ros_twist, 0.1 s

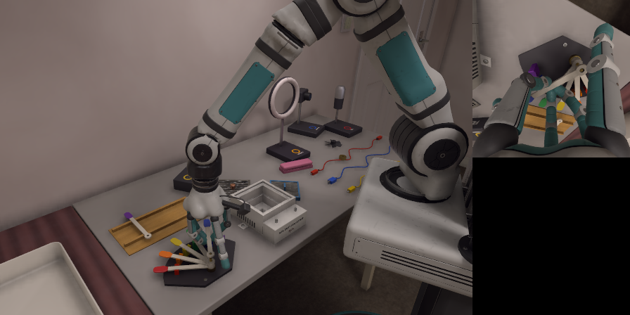R 477 215 57, 1 -1 -100, 80 60 0, 7, tips 0 -13 145, 97 -31 142, 7 9 145, -6 9 146, -100 -32 140. Base. Camera 119 756 611, 41 -79 -46, -89 -46 0

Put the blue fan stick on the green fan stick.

twist: {linear: {x: 0.002, y: 0.006, z: -0.007}, angular: {x: 0.00, y: 0.00, z: 0.00}}
gripper: {position: 0.000}
thumb: {thumb_x: 0.000, thumb_y: 0.000, thumb_z: 0.000}
index: {index_x: 0.000, index_y: 0.000, index_z: 0.000}
middle: {middle_x: 0.000, middle_y: 0.000, middle_z: 0.000}
ring: {ring_x: 0.000, ring_y: 0.000, ring_z: 0.000}
little: {little_x: 0.000, little_y: 0.000, little_z: 0.000}
cmd_vel: {linear: {x: 0.000, y: 0.000}, angular: {z: 0.00}}
